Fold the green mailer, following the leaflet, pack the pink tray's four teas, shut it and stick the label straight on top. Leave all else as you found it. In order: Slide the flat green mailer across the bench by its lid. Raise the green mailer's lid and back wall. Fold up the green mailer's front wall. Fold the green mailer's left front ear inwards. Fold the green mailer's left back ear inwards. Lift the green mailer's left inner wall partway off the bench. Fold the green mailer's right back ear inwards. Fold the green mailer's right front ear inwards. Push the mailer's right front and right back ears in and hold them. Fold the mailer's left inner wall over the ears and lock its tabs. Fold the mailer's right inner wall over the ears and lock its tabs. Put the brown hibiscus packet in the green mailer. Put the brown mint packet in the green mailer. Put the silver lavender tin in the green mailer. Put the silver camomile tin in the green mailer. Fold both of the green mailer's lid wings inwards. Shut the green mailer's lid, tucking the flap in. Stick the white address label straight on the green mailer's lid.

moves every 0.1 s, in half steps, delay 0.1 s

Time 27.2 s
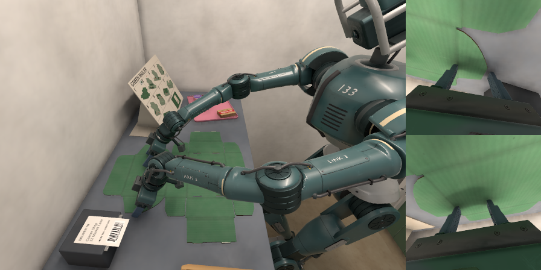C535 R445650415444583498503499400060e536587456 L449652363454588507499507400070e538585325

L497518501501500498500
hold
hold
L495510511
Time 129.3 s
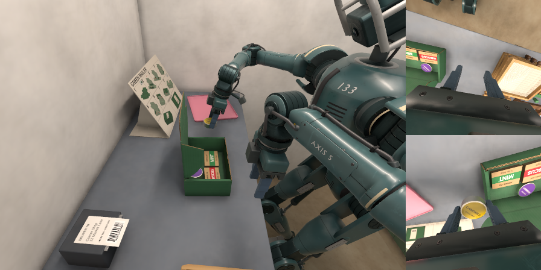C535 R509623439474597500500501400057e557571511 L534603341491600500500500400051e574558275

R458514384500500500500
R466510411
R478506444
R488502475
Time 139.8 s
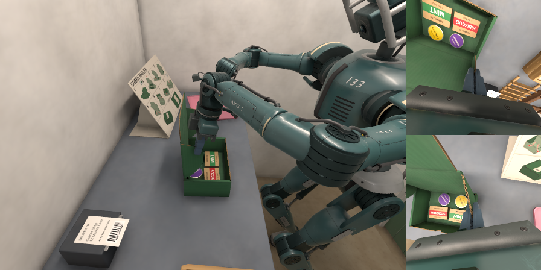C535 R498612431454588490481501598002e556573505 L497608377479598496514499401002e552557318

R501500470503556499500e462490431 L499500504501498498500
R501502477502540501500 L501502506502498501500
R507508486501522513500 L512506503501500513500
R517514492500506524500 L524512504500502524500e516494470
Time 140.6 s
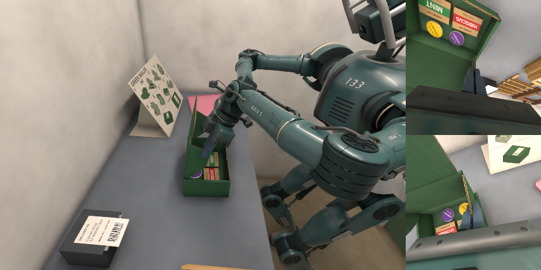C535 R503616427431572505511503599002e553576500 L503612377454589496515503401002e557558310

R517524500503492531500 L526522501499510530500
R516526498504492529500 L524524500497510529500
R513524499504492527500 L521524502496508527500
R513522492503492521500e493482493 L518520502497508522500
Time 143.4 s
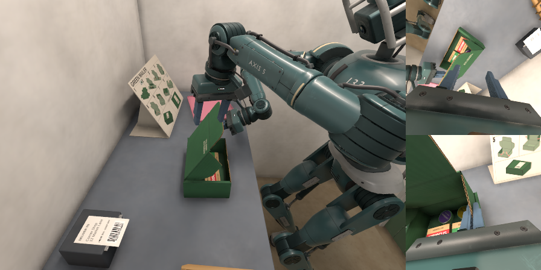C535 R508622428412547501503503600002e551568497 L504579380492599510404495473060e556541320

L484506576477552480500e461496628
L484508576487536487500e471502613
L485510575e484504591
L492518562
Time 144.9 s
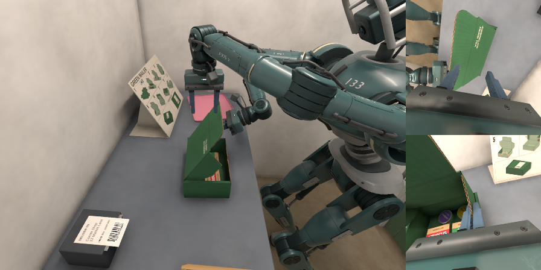C535 R508622428412547501503503600002e551568497 L502587403503600500400503498060e549543347

L497502501
hold
hold
R499504502500500500490 L517516492500504500500
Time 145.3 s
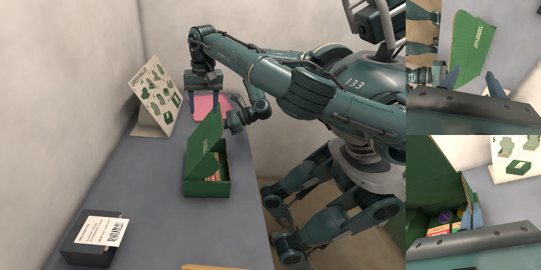C535 R508622428412547501503503600002e551568497 L502587402503600500400503498060e549544347

L533532486
L538544487
R497504501499502497500 L531546494
L523554499499502497500e498514482
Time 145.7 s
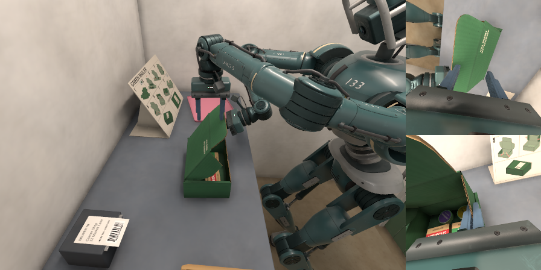C535 R508623428411546501502503600002e551569497 L509594401503600500400503500060e549546339

R496502502 L516564498e495524487
L503566499501500496500e492526497
L493562500501500496500e492532502
L483552500498500496500e493528510
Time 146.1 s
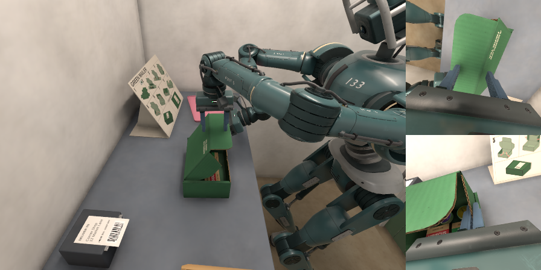C535 R508623428411546501503502600002e551569497 L511604401507600501400507500060e548550337

L476546500499500497490e493526514
L473538501
R500502500499500497520 L474536499500500500479
L474532499500500507500
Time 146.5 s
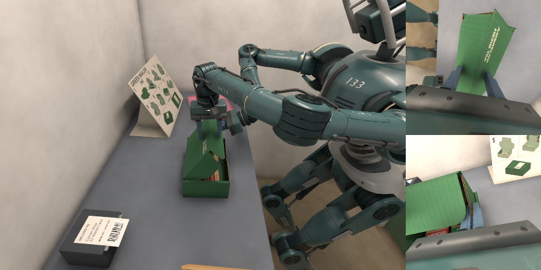C535 R508623428411546502502501600002e551569497 L507610401509600501400509501048e547555340

L476532500500498514500
R507490493496500499500 L484526502499498512500
R520488489e496492495
R536490490e494490491 L498522503
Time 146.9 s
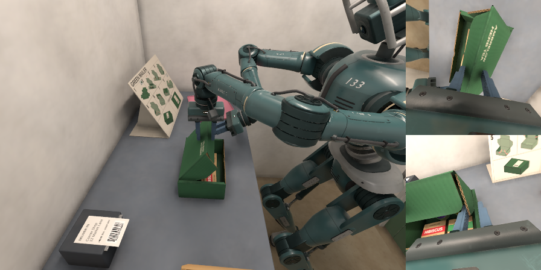C535 R510623428412547502503502600022e551569497 L504613401502600500400502501037e547555340

R550498498e495486489 L503514502500498500504
R554500513e498482499 L504512501
R544498528499500497500e506474509 L504508501
R524496546498498492500e523462545 L506508499
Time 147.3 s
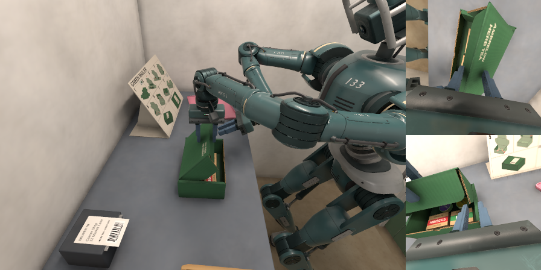C535 R519623431412548501503503600022e551565497 L505614401502600500400502501042e547555339

R508494559498496482500 L506508499501500503500
R498484564495494472500 L510514500500500510500
R497476558494492467500 L517522500500498517500
R493462546493492464500 L523530499499498526503
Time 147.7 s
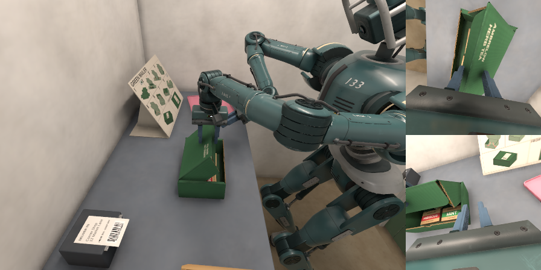C535 R520620443422562496499505600022e563556515 L507617401495600500400495501042e547555336

R490452537494492462500e573444557 L524532500500500532505
R487444530492492463500e565446540 L522532500501500534500
R487444530492490463500e556460531 L520532499500500532500
R487446530493490464500 L517530500501500527500
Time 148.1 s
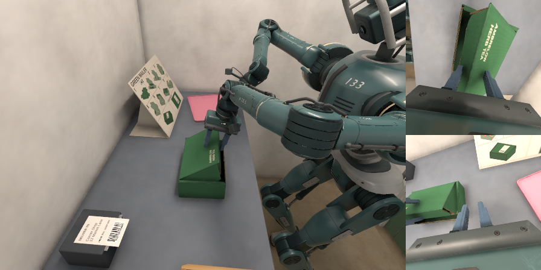C535 R518610449438578490496510599022e574548523 L511622401474597500403474501048e548554331

R488452528494492467500 L514528500501500523505
R492464519495494475500 L510526500502500516500
R497478512497496483500 L507522500500500510500e500500500
R498490506498498492500 L507516500500500507500
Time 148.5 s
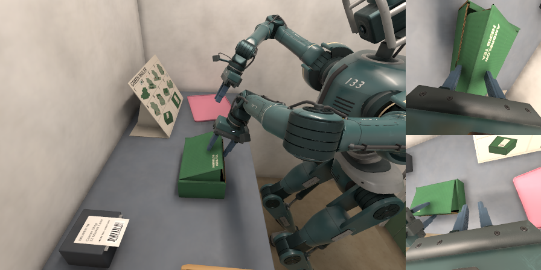C535 R515601454456588483493515599022e581544526 L514627401459591500409459501053e549555330

L507512500501500506500
hold
L500504500500500500503
hold
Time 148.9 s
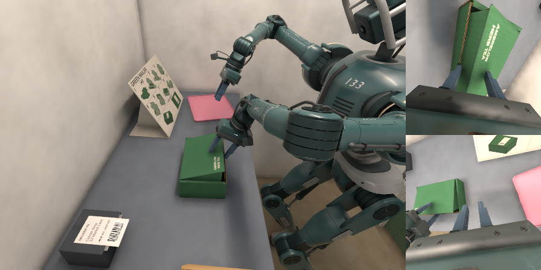C535 R515600455458589483493516598022e581544527 L515629401456590501410456501055e549555330

R500500500
hold
hold
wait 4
L497506498500502490514
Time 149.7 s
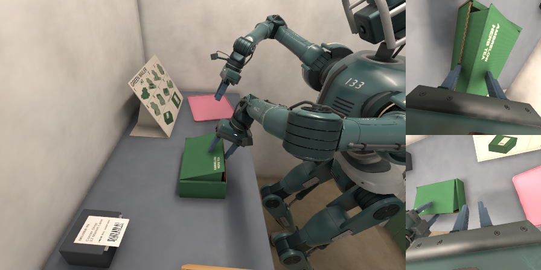C535 R515600455458589483493516599022e581544527 L515629401456590500410456501056e549555330

L495512494499504480527
L502518494500504478500
L514518497499502480522
L518522498499500480500
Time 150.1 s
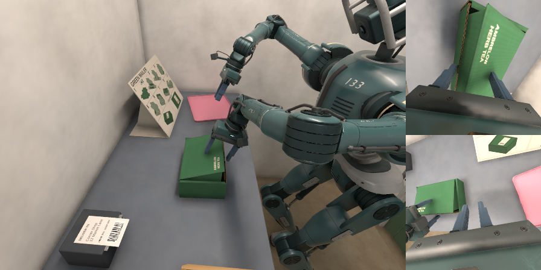C535 R515600455458589483493516599022e581544527 L515631400466594501406466503081e549557329

L517524500499500480500
L513524499500500483500
L508522498499500487500
L503524499
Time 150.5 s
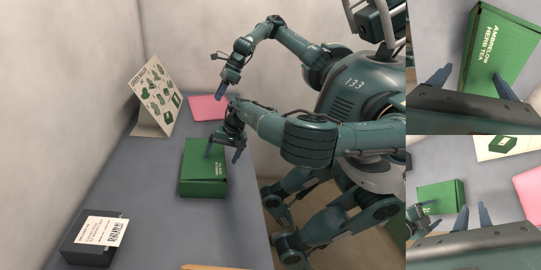C535 R515600455458589483493516599022e581544527 L518635400479598501402479503094e548560330

L503524499
L502518501
L503510499499500497460
R497502501 L503474499499500504460
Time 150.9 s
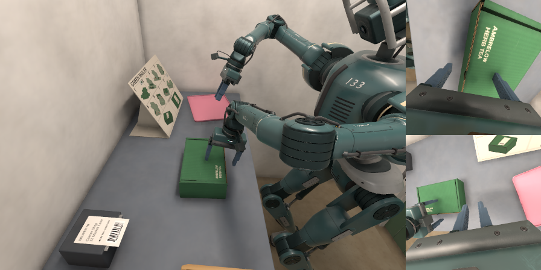C535 R516600455458589483493516599022e581544526 L518637400479598501402479503094e548561330

L503434499500500514460e508456491
L500400500502500526460e515434486
L501402498500500524467e516438487
L500438500502500516500
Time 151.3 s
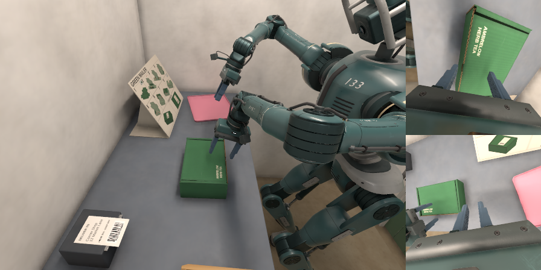C535 R515600455458589483493516599022e581544527 L518626400469595501405469503064e549553328

L499476502
hold
hold
L485500483500500500495
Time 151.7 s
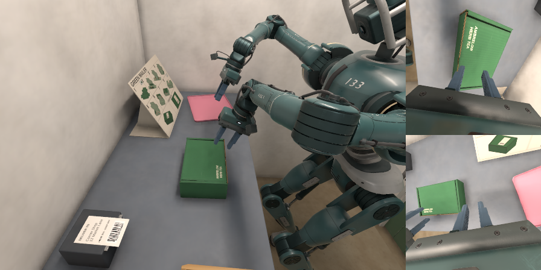C535 R515600455458589483493516599022e581544527 L518618400462593501407462503040e551549327

L468500461
L440498428500500507497
L418498400500502517500
L403496383501502527500e541514412
